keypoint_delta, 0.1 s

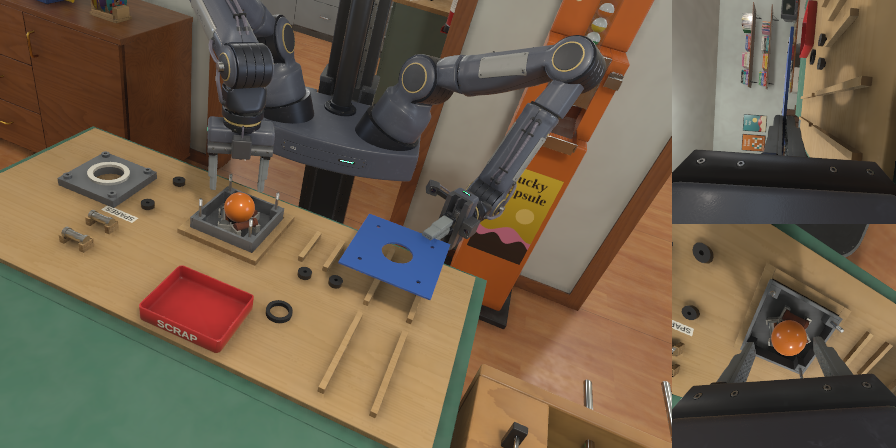R -88 525 793, 0 100 0, 98 0 18, 75. L 275 538 733, -66 0 -75, 0 100 0, 3. Base. Camera 634, 11 59 80, 98 -18 0

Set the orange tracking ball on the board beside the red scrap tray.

R511501495498499500498500497 L500500500500495500500504500 B500500500
